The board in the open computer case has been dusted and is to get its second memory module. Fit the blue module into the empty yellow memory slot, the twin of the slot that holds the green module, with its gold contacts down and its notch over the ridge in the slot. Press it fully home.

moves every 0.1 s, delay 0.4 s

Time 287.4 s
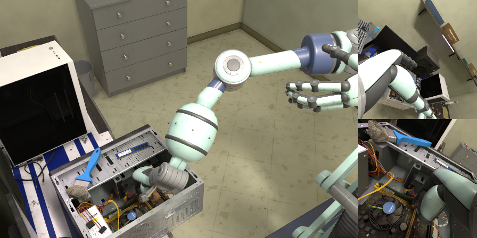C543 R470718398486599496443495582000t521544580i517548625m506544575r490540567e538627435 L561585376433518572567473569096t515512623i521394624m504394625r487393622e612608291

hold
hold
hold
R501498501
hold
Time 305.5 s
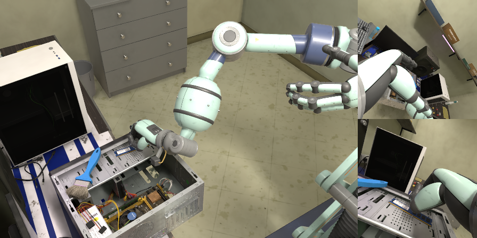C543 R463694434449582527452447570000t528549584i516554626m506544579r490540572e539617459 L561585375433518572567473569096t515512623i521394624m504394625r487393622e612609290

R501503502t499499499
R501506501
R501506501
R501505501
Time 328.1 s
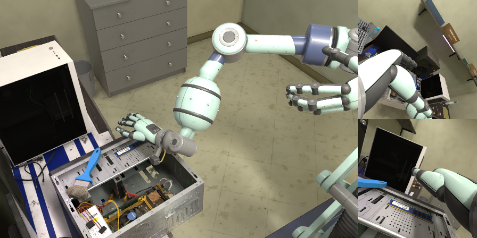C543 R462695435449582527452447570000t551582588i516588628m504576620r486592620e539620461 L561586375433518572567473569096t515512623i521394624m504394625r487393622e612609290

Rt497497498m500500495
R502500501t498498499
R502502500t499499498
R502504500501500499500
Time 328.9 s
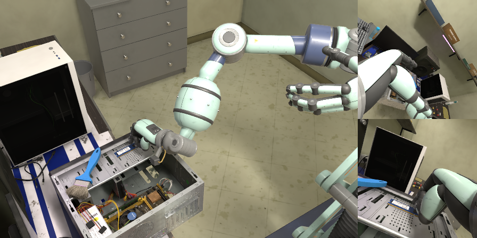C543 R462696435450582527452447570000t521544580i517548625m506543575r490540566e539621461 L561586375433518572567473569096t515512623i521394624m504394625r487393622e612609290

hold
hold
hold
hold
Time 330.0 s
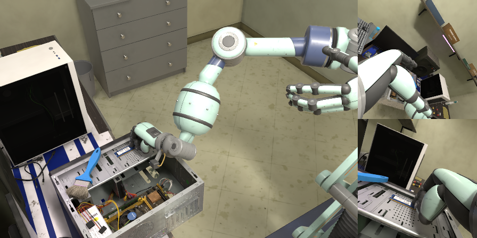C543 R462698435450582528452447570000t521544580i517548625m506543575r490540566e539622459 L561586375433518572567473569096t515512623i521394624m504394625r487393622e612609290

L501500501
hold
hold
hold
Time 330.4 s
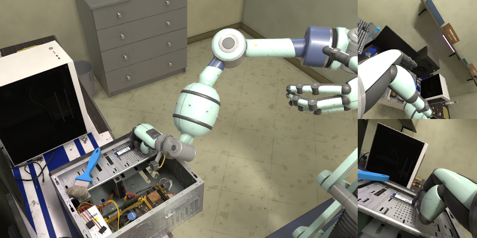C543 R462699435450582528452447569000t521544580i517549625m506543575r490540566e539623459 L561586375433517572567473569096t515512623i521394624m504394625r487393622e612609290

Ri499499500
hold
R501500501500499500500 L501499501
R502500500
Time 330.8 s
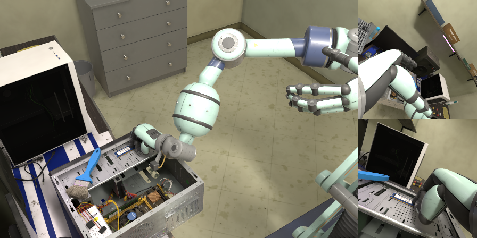C543 R462699435450582528452447570000t521544580i517548625m506543575r490540566e539623459 L561586375433518572567473569096t515512623i521394624m504394625r487393622e612609290

R503500499499499501500
R505501497
R506501495500500500500
R506500493
R507500493
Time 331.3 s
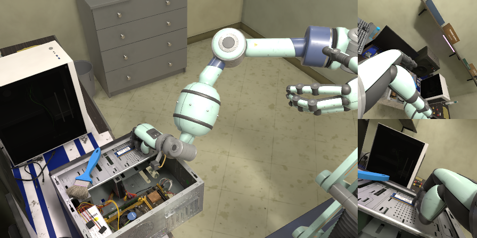C543 R463699435449582527452447570000t521544580i517548624m506543575r490540566e539623460 L561586375433518572567473569096t515512623i521394624m504394625r487393622e612609290

R507500494
R506500494
R506499494499500499500
R505496495496500497500
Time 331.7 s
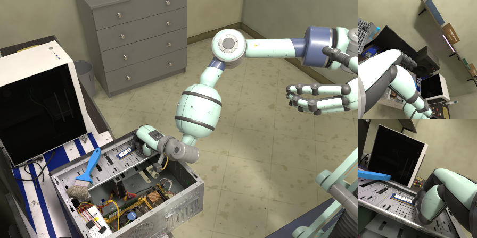C543 R464699432449582527452447570000t521544580i517549625m506543575r490540566e539623458 L561586375433518572567473569096t515512623i521394624m504394625r487393622e612609290

R503490498491500494500
R501485502488500491500i500499500
R500482504486500489500i500501500
R500482504485499489500
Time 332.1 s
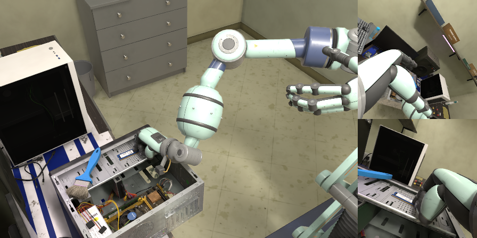C543 R466699430451583525451450571000t521544580i517548625m506543575r490540566e539622458 L561586375433518572567473569096t515512623i521394624m504394625r487393622e612609290

R500482503485499489500
R500484502487500491500i500499500
R500487502489500493500
R501492502493500495500i500500501
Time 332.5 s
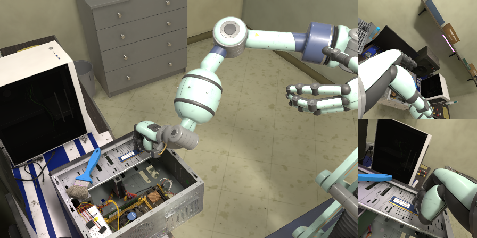C543 R466693430463593507445472579000t521544580i517547624m506543575r490540566e541616469 L561586375433518572567473569096t515512623i521394624m504394625r487393622e612609290

hold
hold
hold
Rt500500501i499502501
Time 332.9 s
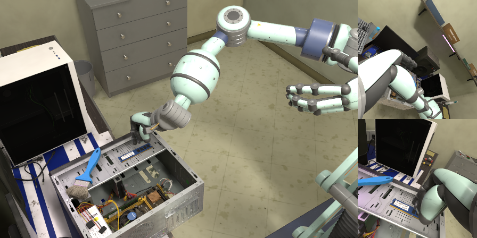C543 R466688430473596492443491582000t521544580i517547624m506543575r490540566e543614476 L561586375433518572567473569096t515512623i521394624m504394625r487393622e612609290

Rt500501509i498513503
Rt498488533i497532505
Rt495462543i498547501
Rt495445530i500544496
Rt497460511
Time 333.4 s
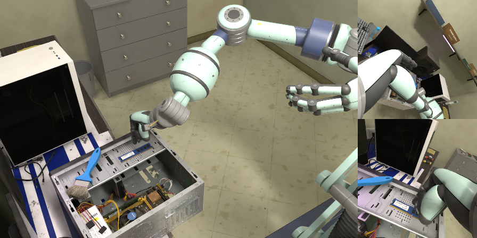C543 R466688430474596492443492582000t521544583i517551625m506543575r490540566e543614476 L561586375433518572567473569096t515512623i521394624m504394625r487393622e612609290

Rt499479498
R501499501t500492498
hold
Rt500499500i500499500
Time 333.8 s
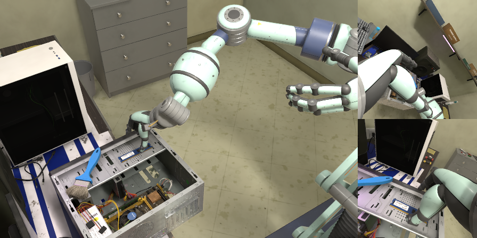C543 R466688430474596492443492582064t516494625i515602625m506543575r490540566e543614476 L561586375433518572567473569096t515512623i521394624m504394625r487393622e612609290

R501500501t500509501i500496501
R501501501499500499500t500513501i500494500
R500504501498501499500t500513501i500494500
R499506502498501498500t500511500i500492499
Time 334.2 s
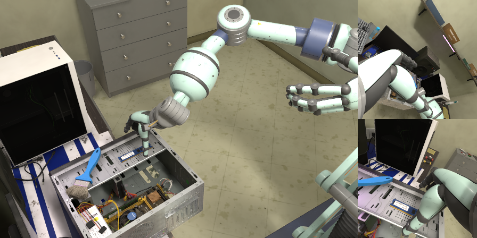C543 R466688430474596492443492582068t515489623i515601625m506543575r490540566e543614476 L561586375433518572567473569096t515512623i521394624m504394625r487393622e612609290

R499508502497501498500t500511500i500491500
R499508502497502498500t500511500i500491500
R499507502497502498500t500511500i500490500
R500504501498501498500t500510500i500490500
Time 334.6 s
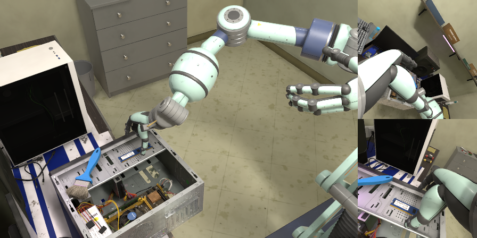C543 R466690430475596490444494582049t516504625i515592626m506543575r490540566e543615475 L561586375433518572567473569096t515512623i521394624m504394625r487393622e612609290

R501501501t500509500i500489500
Rt500508500i500489500
Rt500499500i500498500
Rt501511497i501487497m500500498r500500499
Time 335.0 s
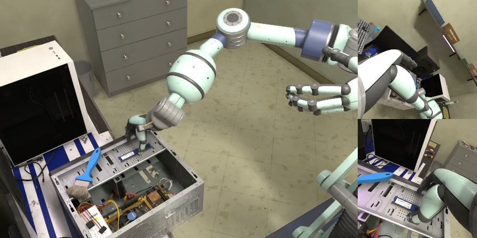C543 R465693430478597486446499584029t515517625i515580626m506543575r490540566e543616475 L561586375433518572567473569096t515512623i521394624m504394625r487393622e612609290

Rt500501500i500497500m500500499r500499500
Rt499501500i499498500
R501502501t500512497i501488497m500500499r500500499
R502505501t499500500i499500500m500500501r500501500
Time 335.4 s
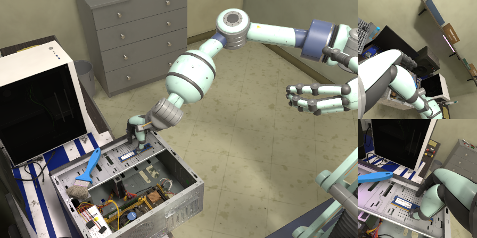C543 R465693430478597486446500584018t516524624i516570625m506543574r490540566e543616475 L561586375433518572567473569096t515512623i521394624m504394625r487393622e612609290

R502507501499500500500t500505499i500495499m500500501
R502507501t500494502i499507502r500500501
R501505501
Rt500496501
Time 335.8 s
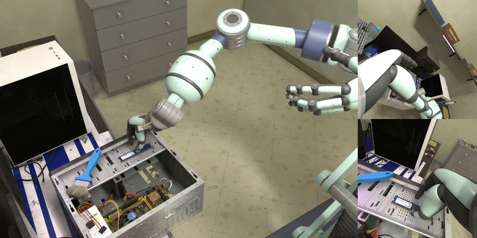C543 R465695430478597486446500584004t515532623i516560624m506543573r490540565e543617474 L561586375433518572567473569096t515512623i521394624m504394625r487393622e612609290

hold
hold
R502499501500501500500
R502500501
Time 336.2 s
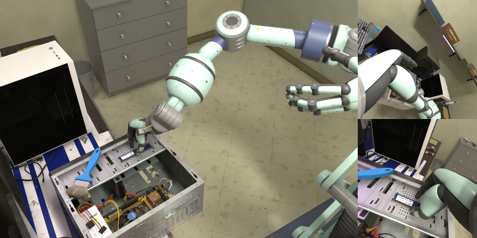C543 R465697430478597486446500584013t515527624i515567626m506543574r490540566e543618474 L561586375433518572567473569096t515512623i521394624m504394625r487393622e612609290

R502501501
R502502501
R502503501
R502503501501500500500
R501503501
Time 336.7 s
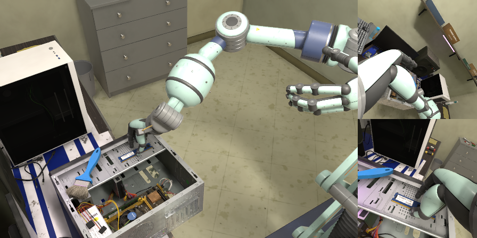C543 R465698430478597486446500584013t515526624i515567626m506543574r490540566e543618474 L561586375433518572567473569096t515512623i521394624m504394625r487393622e612609290

R502499501500500500500
R502499501 L501500501
hold
hold
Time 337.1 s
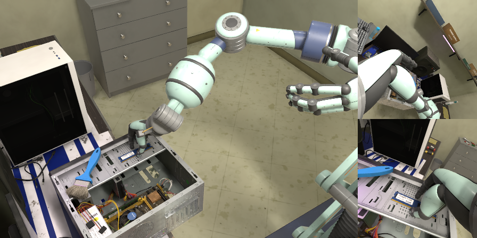C543 R465699430478597486446500584014t515526624i515567626m506543574r490540566e542619473 L561586375433518572567473569096t515512623i521394624m504394625r487393622e612609290

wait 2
Rt500502500i500498500
R501499501t500505500i500494500
hold
Rt500505500i500494500
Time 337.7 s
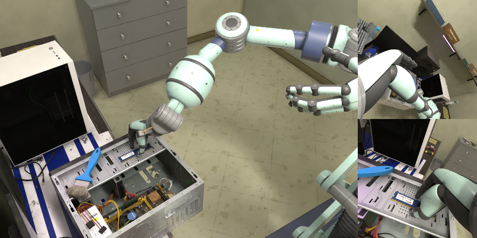C543 R465699430478597486446500584014t515526624i515567626m506543574r490540566e542618473 L561586375433518572567473569096t515512623i521394624m504394625r487393622e612609289

Rt500504500i501494500
Rt500504500i501494500
Rt500504500i501493500
Rt499500500i501492499
R501501501t500504499i501494498
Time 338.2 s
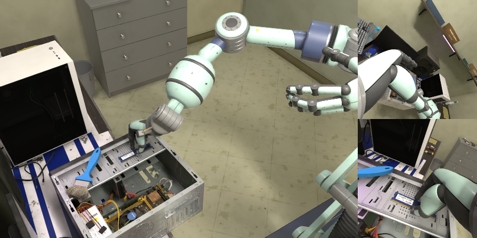C543 R465699430478597486446500584005t515532624i515561626m506543574r490540566e542618473 L561586375433518572567473569096t515512623i521394624m504394625r487393622e612609289

R501501501t500508497i501492496m500500498r500500498
R502500500t501513496i502490495m500500497r500500497 L501499501
Ri502488495m500500497r500500497
Ri502488496m500500497r500500497
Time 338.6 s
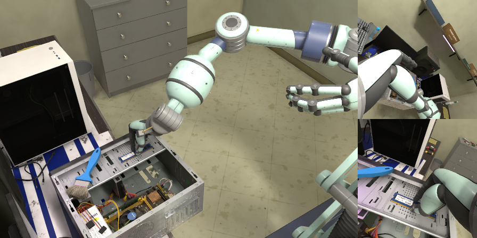C543 R465698430478597486446500584001t515533625i516554626m506543574r490540566e542618473 L561586375433518572567473569096t515512623i521394624m504394625r487393622e612609289

Rm500500497r500500497
Rm500500497r500500497
R501501501
Rm500500497r500501497
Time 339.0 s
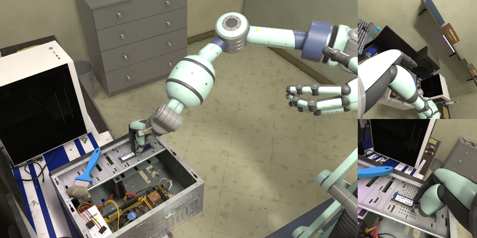C543 R465699430478597486446500584001t515533625i517555626m506543571r490540563e542619473 L561586375433518572567473569096t515512623i521394624m504394625r487393622e613609289

hold
R502500501m500500497r500501498
hold
R501500501m500501498r500501498
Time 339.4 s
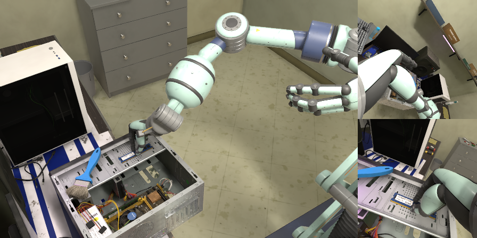C543 R465699430478597486446500584001t515533625i517555626m506544567r490541558e542619473 L561586375433518572567473569096t515512623i521394624m504394625r487393622e613609289

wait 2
R502498500501500501500
R502497500502500502500
R501493500504500503500t501511497i501490496m500501499r500501500
R501491501505500504500t500507498i500493498m500500499 L502499501
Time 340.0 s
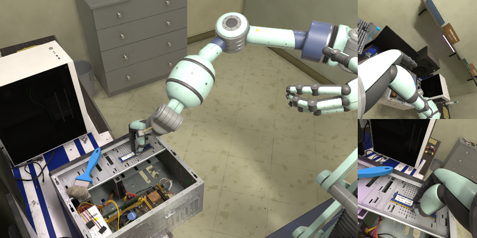C543 R465699430478597486446500584002t515533625i517555626m506545564r490542556e542619473 L561586375433518572567473569096t515512623i521394624m504394625r487393622e613609289

R501491501508500506500t500506498i500495498m500500501r500500502
R501494502511500508500m500499502
R499496503513500509500m500499503r500499503
R498498505515500510500i501494498
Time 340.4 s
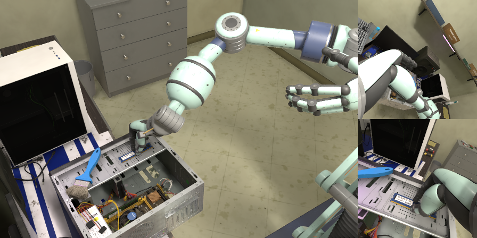C543 R465697430475596490446495584002t515533625i516555626m506545563r490543556e542618473 L560586375433518572567473569096t515512623i521394624m504394625r487393622e613609289

R498498505516500512500
R499499506516500512500
R499500506515499511500
R499501505515499511500
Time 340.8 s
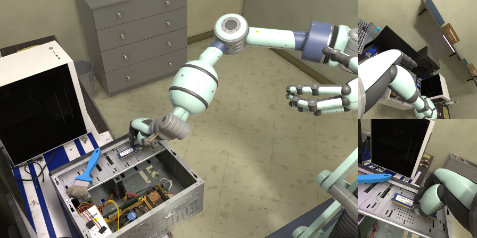C543 R464695431464593506448475582001t515533624i516556626m506544566r490542558e541618467 L561586375433518572567473569096t515512623i521394624m504394625r487393622e613609289

R499503504515500511500
R499505504514500511500
R500504503511500508500
R501502503508500505500
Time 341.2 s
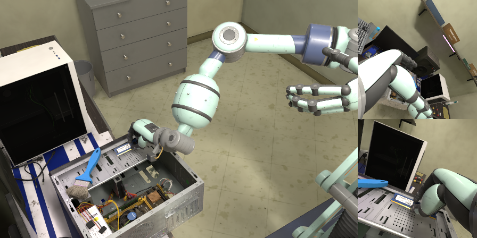C543 R462695434450583526453449572001t515533624i516556626m506544566r490542559e539622460 L561586375433518572567473569096t515512623i521394624m504394625r487393622e613609289

R501500502504500503500
hold
hold
hold
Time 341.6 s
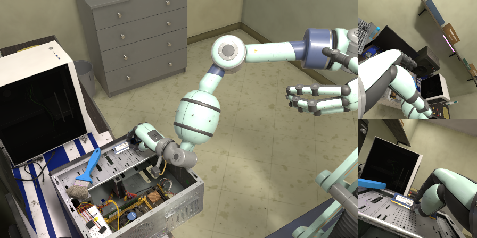C543 R461696436440569540461431561001t515533624i516556626m506544566r490542559e538627453 L560586374433518572567473569096t515512623i521394624m504394625r487393622e613609289

R502500500499499500500
R502500501499496500500
R502501501500496501500
R502501502500498501500
R502501501
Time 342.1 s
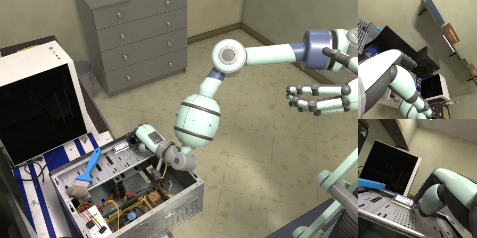C543 R461696436438567541462429559001t515533624i516556626m506544566r490542559e538627453 L561586375433518572567473569096t515512623i521394624m504394625r487393622e613609289

R502498501 L501500500
hold
R501498501
hold
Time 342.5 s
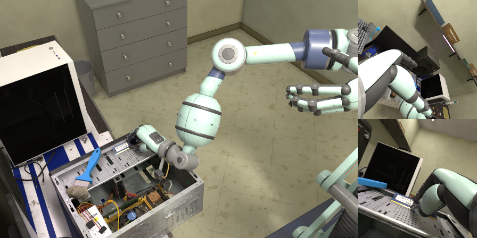C543 R461697436436567538460429558001t515534624i516556626m506544566r490542559e538627454 L561586375433518572567473569096t515512623i521394624m504394625r487393622e613609289

hold
hold
R501499501500499500500t500499500i500502500
Rt500499500
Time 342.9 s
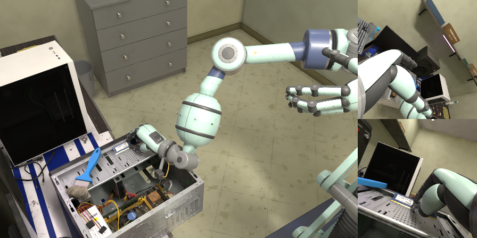C543 R461697436436567538460429558001t515534624i516556626m506544566r490542559e538627455 L561586374433518572567473569096t515512623i521394624m504394625r487393622e613610289

Rt500501500
Rt500501500i499502500
Ri499502500
Ri500502500
Ri500502500
Ri500503500
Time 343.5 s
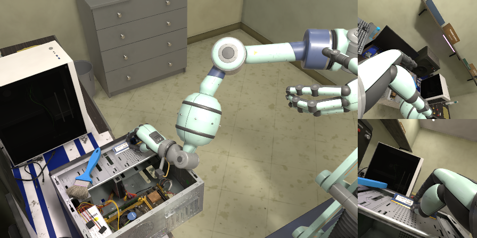C543 R461697436436567538459429557002t515534624i516558626m506544566r490542559e538627455 L561586374433518572567473569096t515512623i521394624m504394625r487393622e613610289

Ri499503500
Ri499504501
Ri499505501
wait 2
R501498502498500499500i500503500
R500498503496500497500
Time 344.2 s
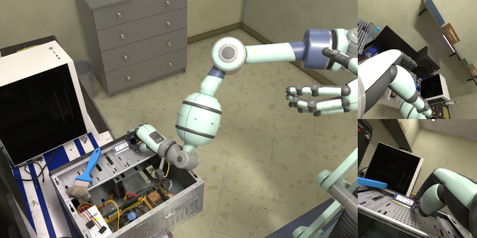C543 R461697436436567538459429557005t515534624i515564626m506544566r490542559e538627455 L561586374433518572567473569096t515512623i521394624m504394625r487393622e613610289

R499498505494500496500i499503500
R498498506493500495500i499504500
R498497506492500494500
R498497506492500494500
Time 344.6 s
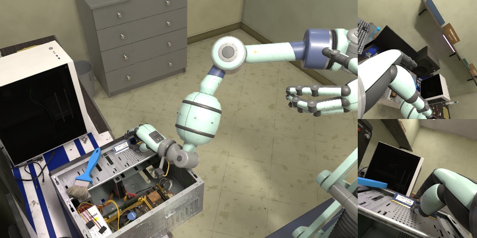C543 R460697437438570535458432560007t515534624i515568627m506544566r490542559e539626456 L560586374433518572567473569096t515512623i521394624m504394625r487393622e613610289

R498497505493500496500
R500499504495500497500
R501499502498500498500
hold
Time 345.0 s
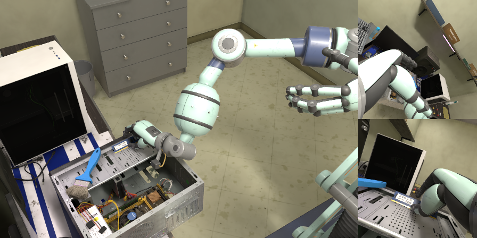C543 R459697438443578528453442567008t515534624i514571627m506544566r490542559e539623462 L561586374433518572567473569096t515512623i521394624m504394625r487393622e613610289

R501498501
hold
Ri501501500
Ri502502500
